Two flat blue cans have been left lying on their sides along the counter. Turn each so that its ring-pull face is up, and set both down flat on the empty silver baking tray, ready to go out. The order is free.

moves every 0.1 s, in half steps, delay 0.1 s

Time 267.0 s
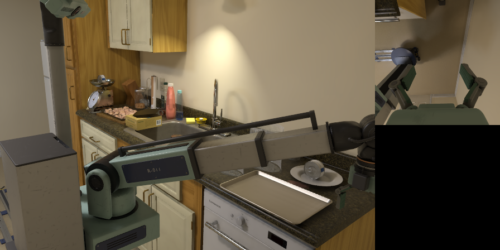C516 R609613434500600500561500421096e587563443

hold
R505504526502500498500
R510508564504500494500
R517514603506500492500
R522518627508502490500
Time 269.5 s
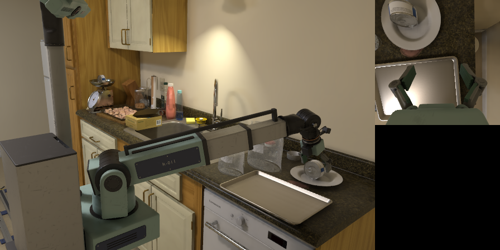C516 R631630560536590526558500418096e587584539

R525516641510502488500
R525518639510502488500
R528524627510502488500
R530532611508500488500
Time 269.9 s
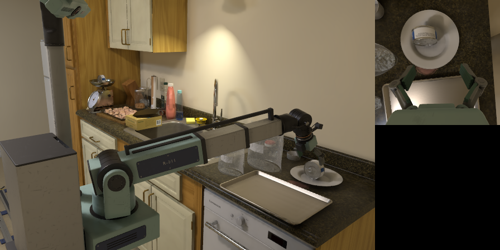C516 R635633584543585530557500418096e588588558

R525530579506500492500
R516518546
R505508518502500498500
hold
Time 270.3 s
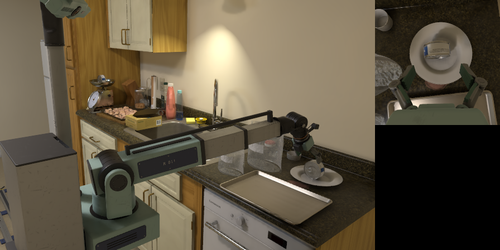C516 R638637594546583532557500418096e589593566

hold
hold
R514520506500496500500
R530544513500490500500
R543564523500488500500
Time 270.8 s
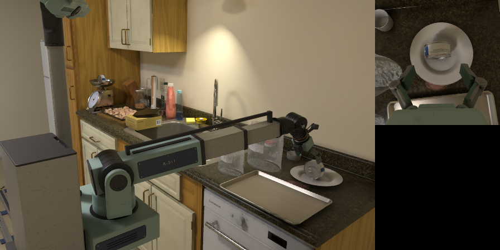C516 R639639594546583532558500418096e591595566

R545572529500490500500
R539568527500494500500
R533560525
R525548519
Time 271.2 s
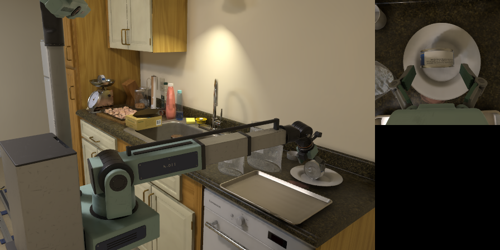C516 R646650599544583535562500422096e599605570

R519534515
R510520508
hold
hold
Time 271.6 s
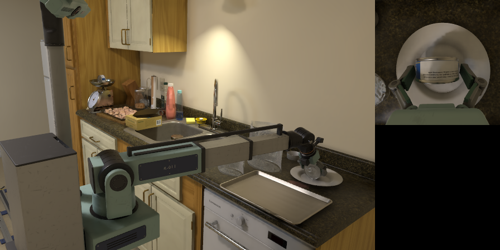C516 R649656601544583535562500422096e601609571

R500500500500500500460
R500500500500500500460
R500500500500500500460
R500500500500500500460
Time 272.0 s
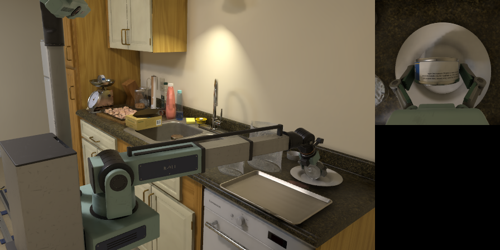C516 R649656601544583535562500422084e601609571

R500500500500500500490
R500500500500500500490
R500500500500500500490
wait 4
R500472498
R498444496498498502500
R492428492492490508500
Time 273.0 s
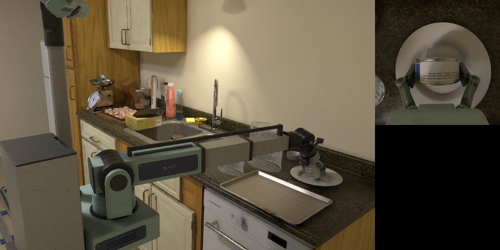C516 R649654601544583535562500422083e601606571

R486430486485480517500
R477442479479472523500
R471452469475470527500
R463464461473470527500
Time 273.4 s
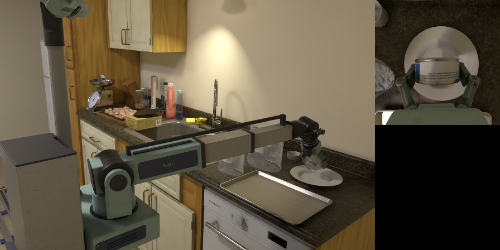C516 R646643598532589531571499429083e606593571

R458476455473470525500
R456486451471470523500
R456494447471470523500
R456498445469470521500
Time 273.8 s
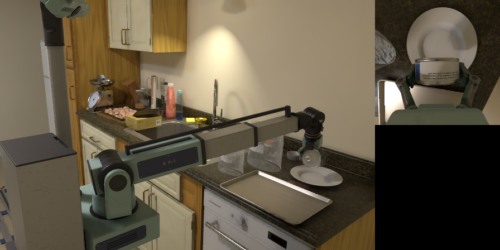C516 R640639591515597520582500443083e609587570

R456500445469470519500
R456500445467468517500
R458502447467470517500
R458502447464470515500
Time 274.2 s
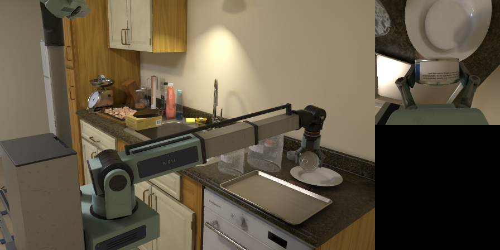C516 R632639582502600503591500458083e608586571

R458502447464470513500
R456500445464470511500
R456500445464470511500
R458500445462470509500
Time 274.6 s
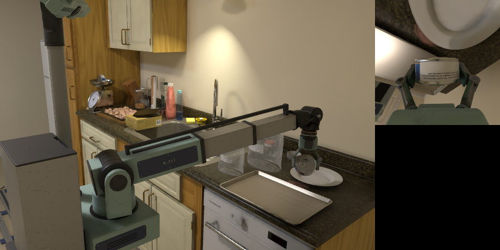C516 R625640573496598483597500475083e604587573

R458500445462470507500
R458498445462470505500
R458498447462470503500
R458498447462470501500
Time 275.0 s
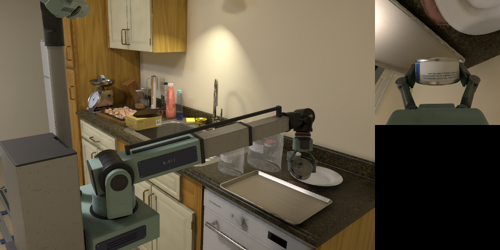C516 R619640563497592461600500492083e597591575

R458500447462470501500
R458502445464470499500
R460504447464470497500
R460508449464470495500
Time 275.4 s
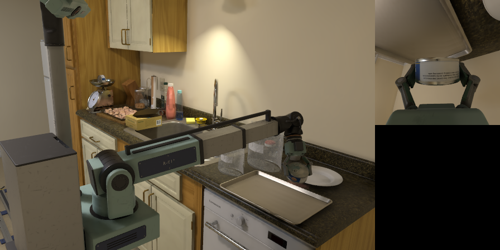C516 R612640554505582443600500510083e585597575

R462514449464470493500
R464522453464470491500
R467530459464470489500
R475542469470472491500
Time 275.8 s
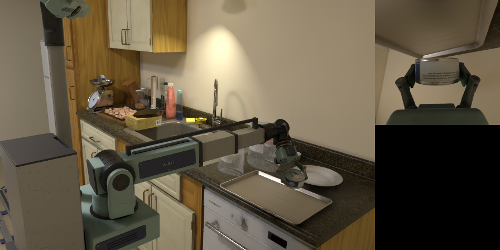C516 R606643546520568429596500527083e571607574

R483548479476478493500
R492538488486486494500
hold
hold
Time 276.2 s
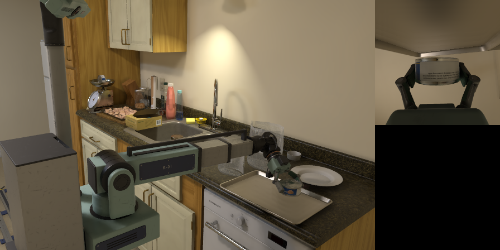C516 R603650542532557424592500538083e563617573

hold
hold
R500520500
R500538498498500500500
R500550498
